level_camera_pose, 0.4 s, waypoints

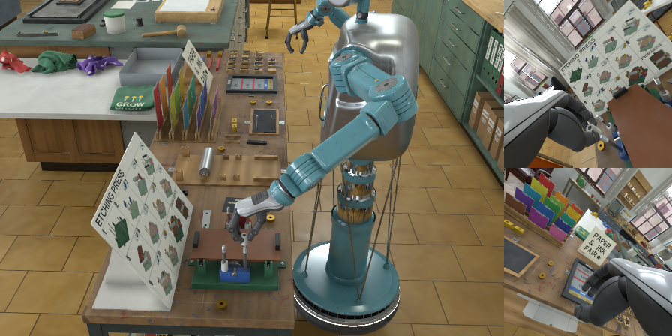R 192 739 2122, 0 100 0, -96 0 29, 27, tips 14 26 124, 21 68 125, 4 68 125. L -15 792 958, -17 99 -3, 97 17 17, 8, tips 15 -35 124, 23 -59 125, 6 -58 125. Base. Camera 949, 0 53 85, 100 0 0
R548685781500600500404500529027t500500500i500500500m500500500 L496698490483599497597517517008t500500500i500500500m500500500 B500500500

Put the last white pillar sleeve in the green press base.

L497699490487599500598513517000t500491497i499504499m500505498
